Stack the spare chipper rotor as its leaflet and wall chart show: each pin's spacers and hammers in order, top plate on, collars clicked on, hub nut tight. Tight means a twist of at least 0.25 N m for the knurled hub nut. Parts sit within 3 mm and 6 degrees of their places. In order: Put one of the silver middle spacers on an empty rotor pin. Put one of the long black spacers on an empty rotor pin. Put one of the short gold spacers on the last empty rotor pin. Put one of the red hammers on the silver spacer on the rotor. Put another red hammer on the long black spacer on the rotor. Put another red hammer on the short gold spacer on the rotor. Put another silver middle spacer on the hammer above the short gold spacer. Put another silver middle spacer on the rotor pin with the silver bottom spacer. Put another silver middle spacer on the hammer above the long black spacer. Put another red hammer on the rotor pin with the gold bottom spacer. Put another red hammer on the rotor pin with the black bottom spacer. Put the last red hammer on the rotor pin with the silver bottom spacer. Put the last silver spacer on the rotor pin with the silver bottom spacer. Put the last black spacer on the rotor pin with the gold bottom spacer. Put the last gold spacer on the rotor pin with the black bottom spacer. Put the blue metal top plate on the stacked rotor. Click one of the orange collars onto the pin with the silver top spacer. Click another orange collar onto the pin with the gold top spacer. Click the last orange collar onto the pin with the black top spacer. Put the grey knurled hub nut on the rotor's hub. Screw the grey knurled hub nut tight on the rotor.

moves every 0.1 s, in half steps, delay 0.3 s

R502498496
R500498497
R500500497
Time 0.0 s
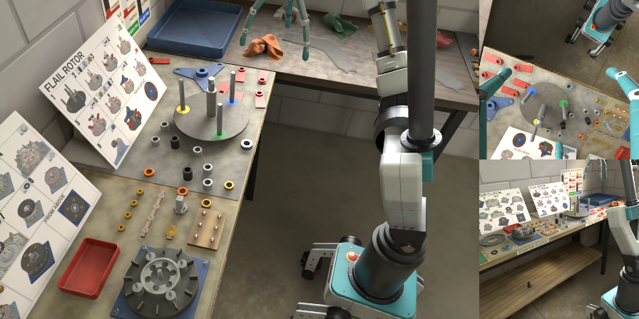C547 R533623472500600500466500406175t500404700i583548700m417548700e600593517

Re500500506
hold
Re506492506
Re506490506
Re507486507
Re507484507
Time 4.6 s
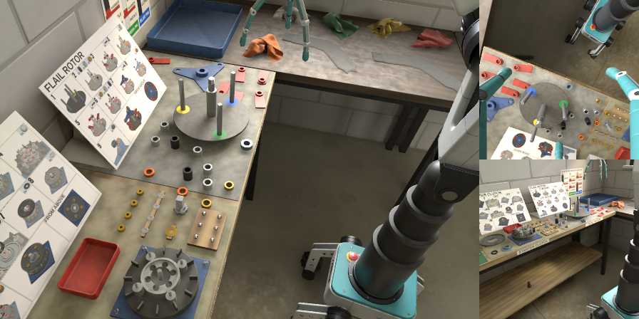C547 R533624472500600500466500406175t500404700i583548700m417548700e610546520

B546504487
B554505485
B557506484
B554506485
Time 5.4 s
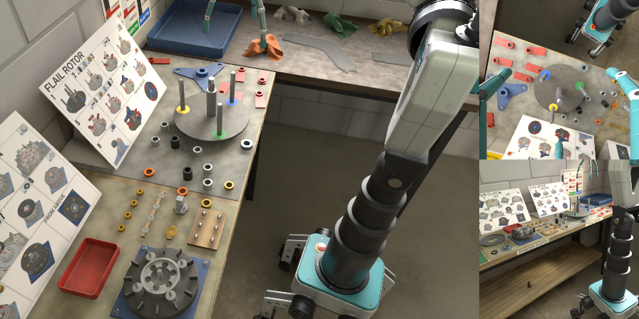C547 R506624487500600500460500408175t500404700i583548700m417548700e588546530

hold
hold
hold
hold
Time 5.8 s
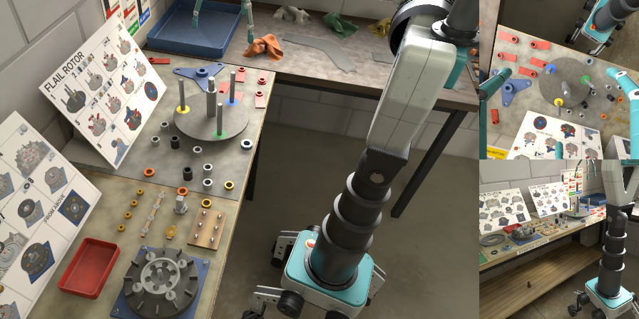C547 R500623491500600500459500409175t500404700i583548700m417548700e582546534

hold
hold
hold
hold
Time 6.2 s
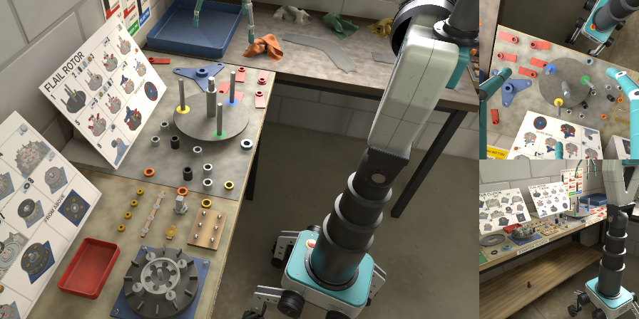C547 R500624491500600500459500409175t500404700i583548700m417548700e581546533

R496486486500502500500t500505500i495497500m505497500
R489478471501506499500t500511500i491495500m509495500
R476502443504524498500t500512500i490494500m510494500
R465538420507544498500t500511500i490495500m509495500e432480450
R457574404510554498500t500511500i490495500m510495500e413486438
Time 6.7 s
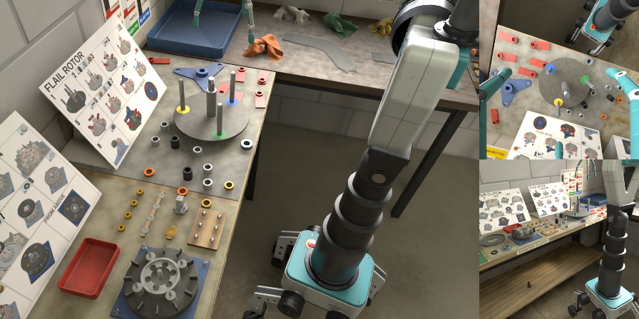C547 R500623491500600500459500409175t500406700i582547700m419547700e581545533

R454590399510556501500t500511500i491495500m509495500e404494430
R455598397510554501500t500511500i491494500m509494500e403504426
R457600399509554502500t500511500i491494500m509494500e402512420
R455600400509552502500t500511500i491494500m510495500
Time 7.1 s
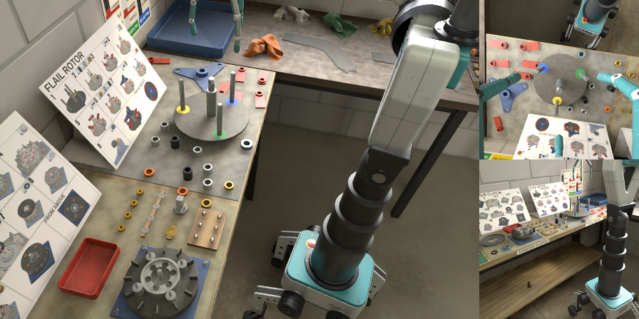C547 R495628480502600503441503419143t500422700i567539700m432539700e571542525

R455600403509552502500t500511500i490495500m510495500
R460608410509550505500t500511500i490495500m510494500
R465614420509546505500t500511500i490494500m510494500e418546415
R474626436506534505500t500512500i490494500m510494500e430554429
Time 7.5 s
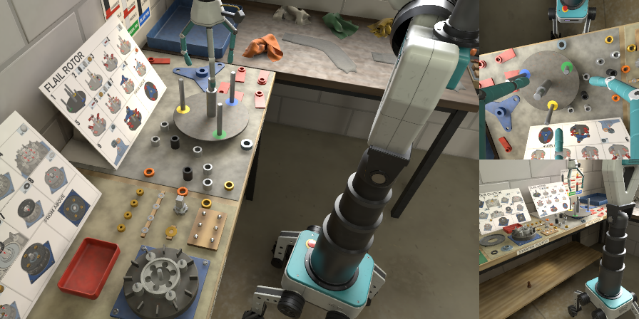C547 R487645463504600508419508443114t500438700i555531700m445532700e553543510

R481632453503522503500t500512500i490494500m510494500e438566444
R488636468501512501500t500512500i490494500m510494500e448576462
R492630479500508503500t500512500i489494500m511494500e455578470
R498610487t500506500i489494500m511494500
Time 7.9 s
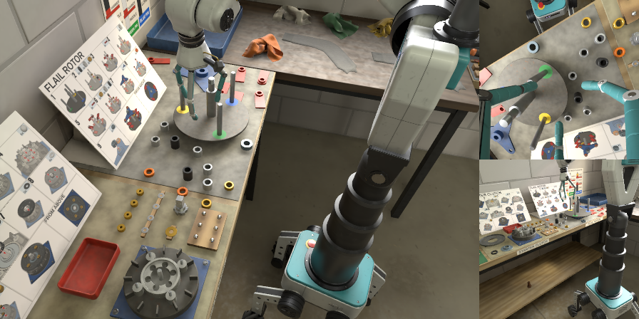C547 R480664450505599513406509467083t500453700i542524700m458524700e538550495

R500582492500502503500t500506500i495497500m505497500
R501548496t500502499
Rt500510498i490494497m510494497
Rt500501500i498499500m502499500
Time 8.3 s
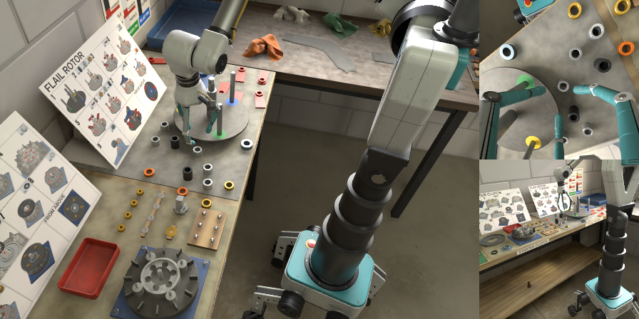C547 R478687446506599513404509473052t500468700i528516700m472516700e530563488

Rt500506499i492496498m508496498
Rt500496501i504502501m496502501
hold
Rt500496501
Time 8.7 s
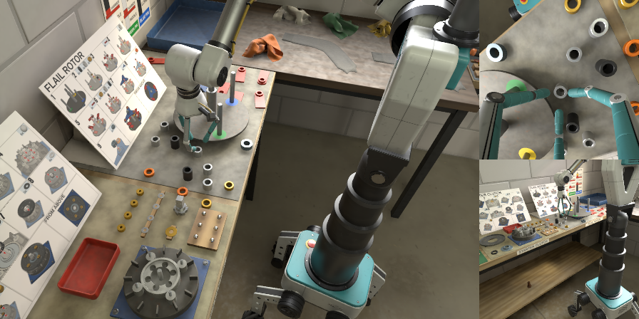C547 R478693445505599513404508474036t500475699i521512698m479512698e528567488

hold
R501496496
hold
hold
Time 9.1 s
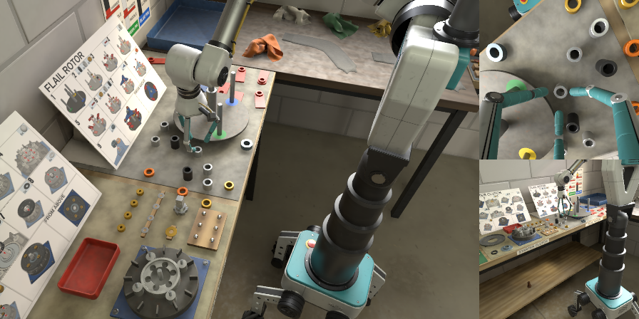C547 R478693445505599513404508473044t500472700i524514699m476514699e528567488

hold
R504518498
R504538498
R504552498e489548503
R501550499e491556510
R501534499e495546514
